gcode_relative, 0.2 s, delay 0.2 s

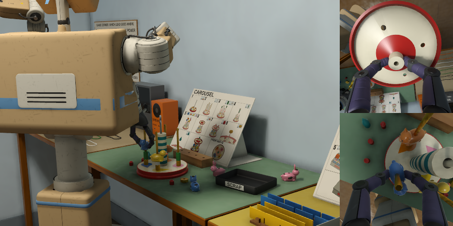R 396 -111 887, 32 -12 -94, -34 -94 1, 21, tips 0 -18 145, 0 20 146. L 383 318 1126, 0 0 -100, 76 66 0, 22, tips 0 19 146, 0 -19 146. Base. Camera -1337 -720 1356, 94 27 -18, 27 -96 -3

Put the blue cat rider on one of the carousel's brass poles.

T1 G91 G1 X-0.2 Y-0.1 Z-0.6 A0.0 B0.0 C0.0 S6.4
T2 G91 G1 X0.0 Y0.0 Z0.0 A0.0 B0.0 C0.0 S6.8
